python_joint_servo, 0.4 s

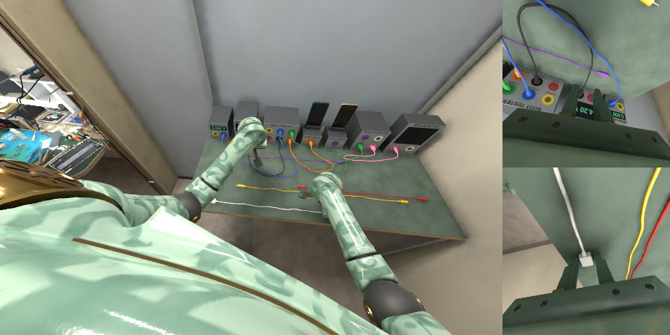R joints 29 0 -41 69 33 -118 146, 458 -137 15, 14 -39 -91, 94 35 0, 30. L joints 23 6 -14 95 26 -109 77, 531 254 125, 44 25 -87, -51 86 -1, 26. Torso joints 430. Base. Head 27 54. Camera 103 33 657, 52 26 -81, 45 -89 0
right.servo_j([0.500, 0.004, -0.708, 1.212, 0.572, -2.065, 2.543])
right.gripper.move(0.030)
left.servo_j([0.393, 0.113, -0.237, 1.652, 0.445, -1.894, 1.342])
left.gripper.move(0.026)
torso.move(0.430)
base.move(0.000, 0.000, 0.000)
head.move(0.471, 0.951)

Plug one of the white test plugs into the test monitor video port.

right.servo_j([0.501, 0.005, -0.710, 1.205, 0.572, -2.059, 2.549])
right.gripper.move(0.026)
left.servo_j([0.394, 0.113, -0.238, 1.649, 0.444, -1.892, 1.342])
head.move(0.469, 0.950)
